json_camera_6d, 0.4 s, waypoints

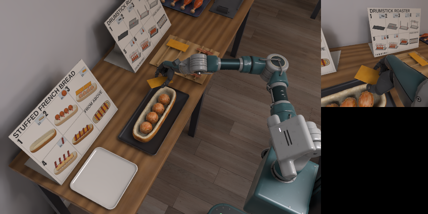R -3 -123 1438, -52 68 52, -46 -73 50, 32, tips 16 13 124, 15 77 126, 6 44 72, -10 41 64, -21 39 58. Base. Camera 1212, 3 -58 -82
{"arm": {"position": [-0.003, -0.123, 1.438], "rotation": [-0.721, -0.026, -0.693, -0.458, -0.733, 0.503], "gripper": 0.032, "thumb": [0.016, 0.013, 0.124], "index": [0.015, 0.077, 0.126], "middle": [0.006, 0.044, 0.072], "ring": [-0.010, 0.041, 0.064], "little": [-0.021, 0.039, 0.058]}, "base": [0.000, 0.000, 0.000]}

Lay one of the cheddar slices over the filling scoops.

{"arm": {"position": [-0.022, -0.055, 1.392], "rotation": [-0.567, 0.145, -0.811, -0.712, -0.580, 0.395], "gripper": 0.031, "thumb": [0.014, 0.014, 0.124], "index": [0.015, 0.076, 0.125], "middle": [0.006, 0.044, 0.073], "ring": [-0.010, 0.040, 0.065], "little": [-0.021, 0.039, 0.058]}, "base": [0.000, 0.000, 0.000]}
